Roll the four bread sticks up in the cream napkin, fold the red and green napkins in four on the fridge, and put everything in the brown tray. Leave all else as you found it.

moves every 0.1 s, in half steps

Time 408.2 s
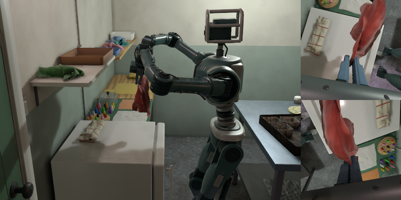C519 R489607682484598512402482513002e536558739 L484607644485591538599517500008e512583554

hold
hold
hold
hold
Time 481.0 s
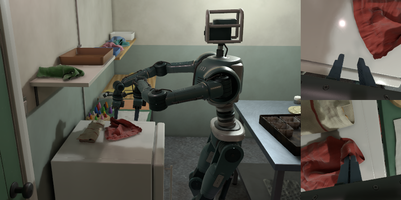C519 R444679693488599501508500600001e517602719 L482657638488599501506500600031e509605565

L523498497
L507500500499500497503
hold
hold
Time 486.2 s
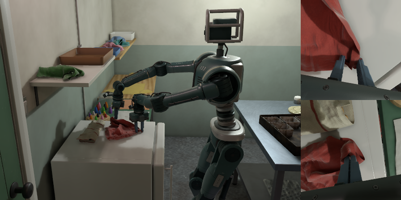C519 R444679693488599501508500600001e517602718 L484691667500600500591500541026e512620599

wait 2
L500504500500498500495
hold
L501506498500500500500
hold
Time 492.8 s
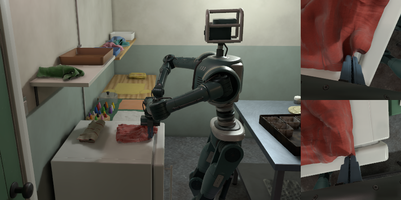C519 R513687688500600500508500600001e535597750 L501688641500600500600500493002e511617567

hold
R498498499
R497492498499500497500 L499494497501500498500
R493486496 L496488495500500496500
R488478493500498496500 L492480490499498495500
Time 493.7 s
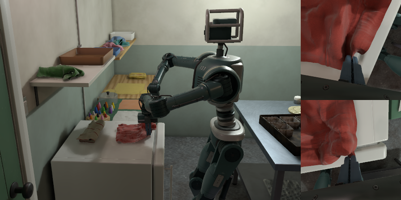C519 R508679685507600500505500600001e533594747 L498681638506600500600494495002e511613565

R478474494500498496500 L485476494
R477474496 L482476494
R475474495499500497500 L481478493501498498500
R474474496499500497500 L480478495
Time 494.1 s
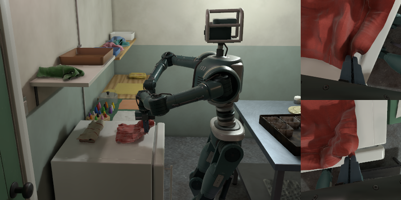C519 R503674684509600500504500600001e531592746 L494676636507600500600493496002e510611564

R473476498500500496500 L479480497
R470478499500498496500 L479480497
R472482497 L477482496499498502500
R469486498 L476486497
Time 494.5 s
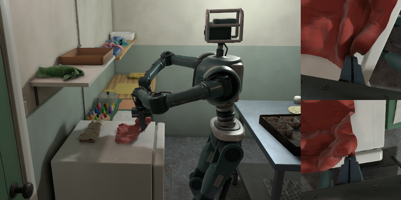C519 R497669684512599499503500600001e529590743 L490672635507600500600493497002e510608564

R469488498499500497500 L476490497501500503500
R468490500 L473490498500500504500
R466490499501498498500e488492481 L472490497500498504500
R464490498 L470490499500498504500
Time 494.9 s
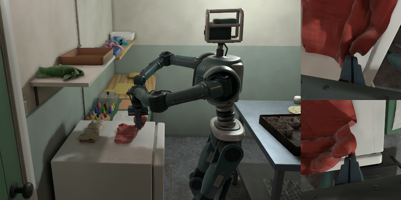C519 R490667684514599499502500600001e527590740 L484669635504600500600496498002e509607565

R464490498 L472494497500500504500
R465494500500500500500 L472494497500500504500
R465496500 L472496500501498505500
R464498498498498499500 L472498500501498505500
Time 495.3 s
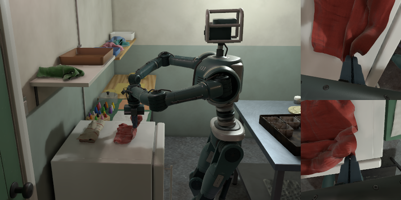C519 R483665683514599499502500600001e524590736 L478668635501600500600499498002e509606566

R463500499 L470500499500500507500
R465504500 L469502501500500507500
R465508500 L470506499500498507500
R464510498 L470510499500498507500
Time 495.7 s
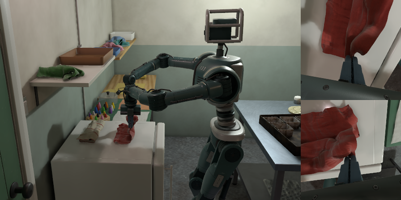C519 R475666683515599499501501600001e522592731 L472669635496600500600504499002e508606568

R463512499500498500500 L469512498500500507500
R465514500 L470514499500500507500e497496510
R468516500e489510468 L472514500500498507500e499496506
R469518501501500503500e489508471 L474512501500498507500e499504509
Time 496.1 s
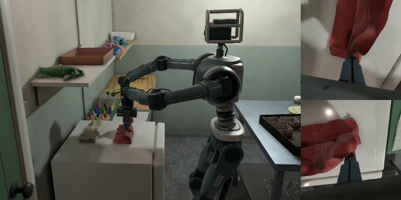C519 R468669683515599499500501600001e519595724 L465672634491600501600509500002e508606569

R469518501 L477514500500500507500
R472520500501500505500 L478518499500500507500
R472522500500500507500 L479520500500500507500
R472526500500500507500 L481522501500500507500
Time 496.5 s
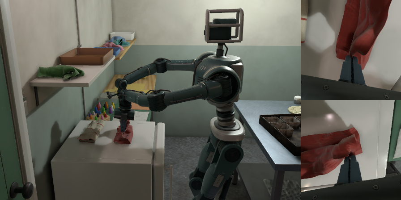C519 R461673683512599500500501600001e517598719 L460675634486599501599514501002e508608571

R475528499500500507500 L481522501500500507500
R479524500 L484518500
R486518501500500504500 L491514499501500503500
hold
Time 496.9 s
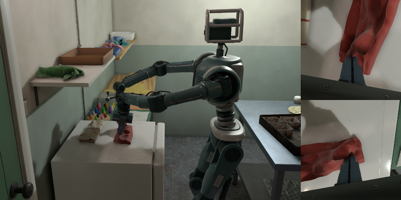C519 R457678683508600500499500600001e517601716 L457679634483599501599517501002e508610572

L500502500
hold
R500500500
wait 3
L498498499
hold
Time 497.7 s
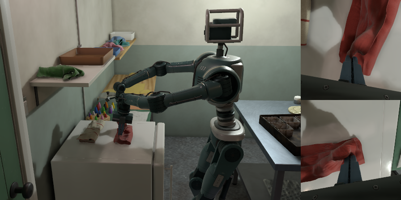C519 R457678683507600500499501600001e517602716 L457679634483598501598517501002e508610572

hold
hold
R504492500 L507494500
R512482500501500498500 L514488499499500497500
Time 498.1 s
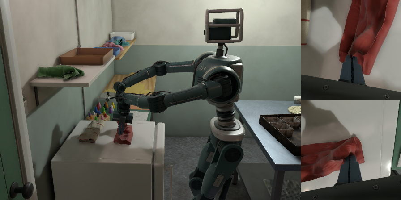C519 R458677684508600500500500600001e517601716 L458678634483598501598517501002e508610572

R519472499 L519482499499500495500
R524466498499500497500 L526480499500500493500
R527468502499500497500 L529480498501500491500
R528472500499500497500 L531482499499500490500
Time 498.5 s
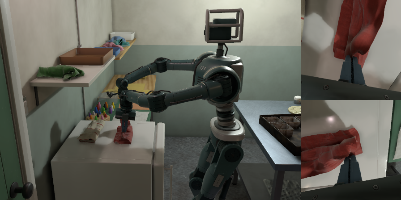C519 R463670683509600499499501600001e518597722 L463674634488599501599512501002e509608570

R531476499e507476523 L531484499498500492500e499498497
R532482500500500496500e508478521 L531488499500500493500e500488488
R534486501 L533494499500500493500
R537490501500500496500 L533496499500500493500
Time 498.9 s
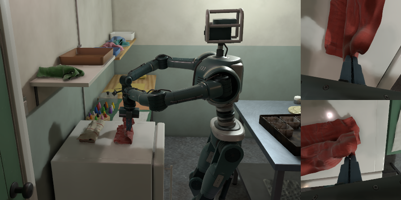C519 R470667683511599499499501600001e520593727 L470672634494600500600506501002e509607568

R539492500 L537496501500500493500
R541494501500500496500 L537496501500500493500
R540494503 L536498502500500493500
R539496500499500497500 L536500502500502493500
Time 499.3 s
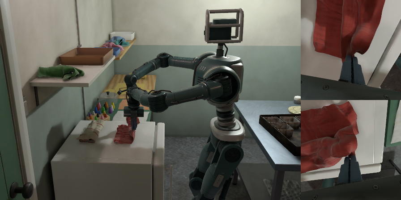C519 R479665683513599500499501600001e522591732 L478671634499600500600501501002e509607566

R537502501 L532502500
R535506500e510494518 L531504499500500496500
R535512500e508496514 L528510500499500495500
R535516500e508502514 L528516500499500495500
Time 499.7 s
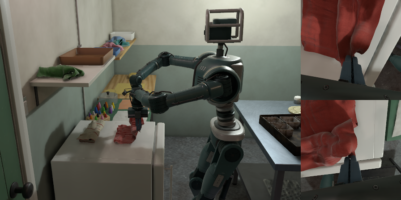C519 R486667683514599499499501600001e525590737 L485673634502600500600498500002e510608564

R535524500e506508510 L527518502500500496500
R532526500 L525520501500500496500
R523522500 L519518499
R516516500 L512514500
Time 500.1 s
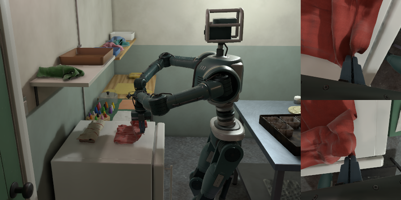C519 R492672683514599499499501600001e526592739 L489677634504600500600496500002e510610563

R508508498 L504506500501500498500
hold
R500500500 L500500500
hold
L500500500500498500500
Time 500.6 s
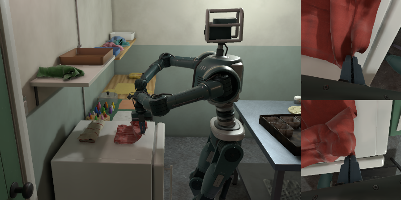C519 R493673683514599499499501600001e527592740 L490677634505600500600495500002e510611563

R494500499501506498500 L494494499500494500500
R487498499503514499500 L487488499500488500500
R479498500503522499500 L479484500497482501500
R475498499503526499500 L476482502497476501500
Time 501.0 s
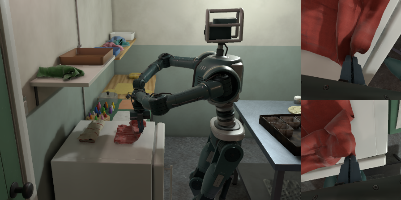C519 R490672683515599499511499599001e526592738 L487675634505600500599495511002e510610564

R472500500504528500500 L472484500499474502500
R472500500504528500500 L473490498500472500500
R472500497504528500500 L473492498500470500500
R470500499504528500500 L475494499499470502500
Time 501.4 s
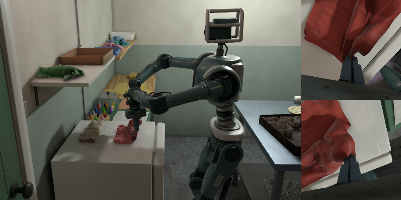C519 R484672683515599499532496595001e524593735 L481672634505600500595495532002e510609565

R469500501504528500500 L475496499498470503500
R469500501504528500500e490498482 L475498499498470503500
R470500499504528500500e491496481 L473498498499470502500
R469502498503528502500e489498480 L472500497501470503500
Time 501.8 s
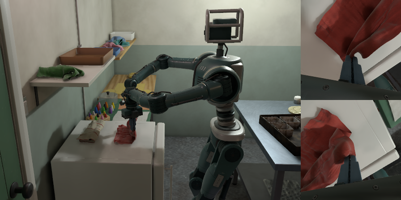C519 R477672683514599500551493586001e522593731 L475672633503600500585497552002e509609567

R468504500503526502500 L470506499500472504500
R467508501503526502500 L470510499500470507500
R467512501502526501500 L469512501500470507500e497500512
R468514500503526502500 L470514499500472507500e497500512
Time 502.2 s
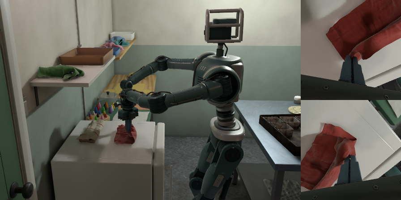C519 R470674683513599499567492574001e520595726 L469674633498600501572501570002e509610569

R470514499503524502500 L471514502500472507500e497500512
R472514500503522502500 L472516500501474505500e500510512
R472516500502522504500 L472516500503476506500e499508509
R473520503501520505500 L474520501502476508500e501510510
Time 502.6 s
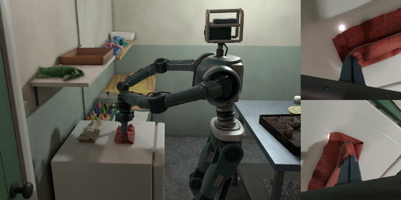C519 R464678683511599499578492562001e518598721 L463678633494600501557503582002e509611571

R476522502501520505500 L474524501501478510500e501510510
R476520502503518506500 L477524500502480508500
R481518501502514504500 L482522499501482505500
R487514502501510503500 L488514500502488504500
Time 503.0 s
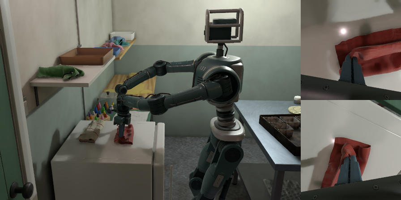C519 R459682683508600499585493552001e517601717 L458682634489599501545504589002e509613574

L493506500501494503500
R497502501502502501500
hold
R500500500
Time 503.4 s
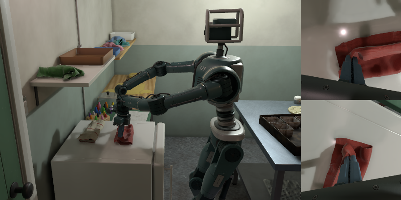C519 R459682683507600500586494551001e517602716 L458683634488599501544504590002e509614574

hold
hold
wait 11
R499502502500500500510 L498502499500500500510
R498506503500500500516 L497504498500500500515
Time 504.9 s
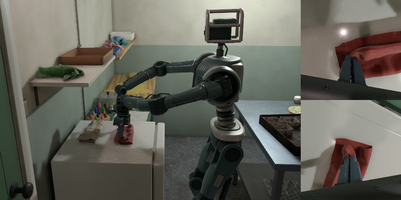C519 R459683684507600500586494551006e517602716 L457683634488599501544504590008e509614574

R498506503 L497506498
R497504501500500500521 L496504500500500500519
R496502502 L494502499
R496498502500500500513 L494496499500500500513
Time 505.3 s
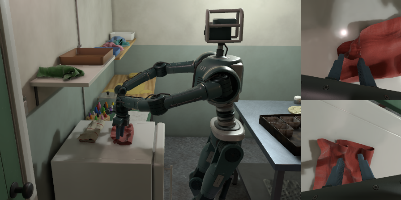C519 R458683684507600500586494551036e517603716 L456683633488599501544504590036e509614575

R498488503499496502500 L497488498500498500500
R501476505499492502503 L500476496500496500503
R507456511501490503500 L505458491
R512442512500486504500 L508444491500496500500
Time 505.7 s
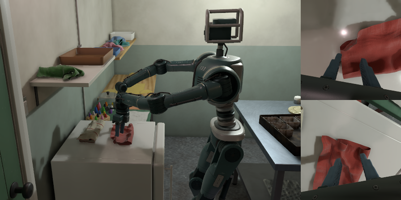C519 R459676686506600500583495556042e517599719 L457677632488599501542505591042e509612573

R515444511500480504500 L511448490500496500500
R517456510500476504500e510464531 L511462490500496500500e498490487
R516466509501470503500 L511472490501496498500e500482479
R517472507501466503503 L512478488501496498503e500482479
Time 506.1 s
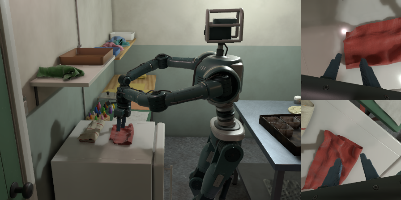C519 R462668688502600501570498571042e520592727 L459669630488599501539504592043e509608568

R518474506501462503500 L511480490502496501500
R515472506501464503500 L511480490502496501500
R519476507501464503500 L511484490500496500500
R520476505501462503500 L511484490500496500500
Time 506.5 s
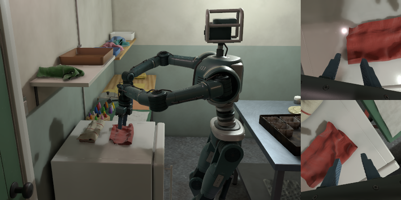C519 R466662689499600501548499588045e522588732 L461665627487599501536504593045e509606564

R520480505501462503500e515482522 L512486491501496498500
R521482503501464503500e512482519 L513486489501496498500
R521484503501464503500e512486519 L513490489500496500500
R523488504499464502500 L512492491500496500500
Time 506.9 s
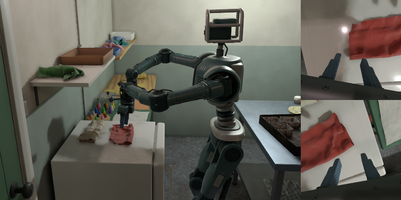C519 R471658690497600501522499598045e525585737 L464662625487599501533503594045e510604560

R524490503499464502500 L513494489500496500500
R525492501501464503500 L513494489500496500500
R520496498502472501500 L511496493
R513498501502480501500 L507500495501498498500
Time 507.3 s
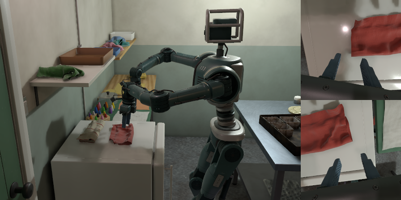C519 R476657690495600501499499600045e528584741 L467661623487599501531503595045e511604557

R507500500500490500500
hold
hold
hold
R491514483500500500506
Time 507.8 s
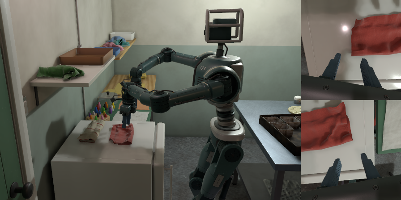C519 R476657690495600500496499600045e529584742 L467661623488599501531503595045e511604557

R481530466501500498518
R470544448499502497500
R466550439499502497517e461528433
R467554437499502497500e464528428
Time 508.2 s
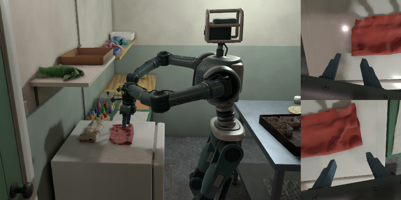C519 R470665680497600500497499600072e522589731 L467661623488599501531503595045e511604557

R468550440499502497515
R471548446
R473544452500502500515 L500498500
R478542459498502499500
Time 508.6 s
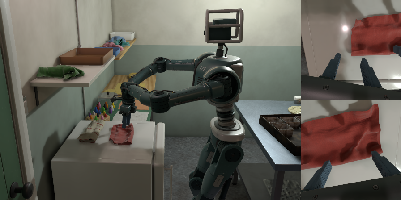C519 R464676668499600501498499600095e516597716 L467661623488599501531503595045e511604557

R483536467499502497509
R486532473
R489528480
R490526485
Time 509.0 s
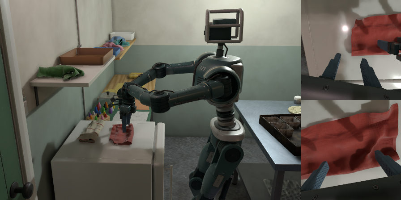C519 R461683662501600500499500600104e515603706 L467661623488599501531503595045e511604557

R493524489
R493522489
R494522490
R494520490
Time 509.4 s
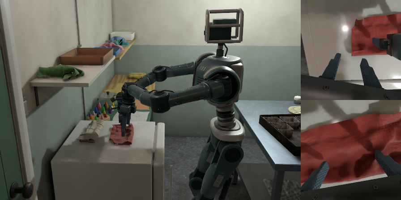C519 R459688660500600500499500600104e515607702 L467661623488599501531503595045e511604557

R495518493
R496514495
R498512496
R498510496
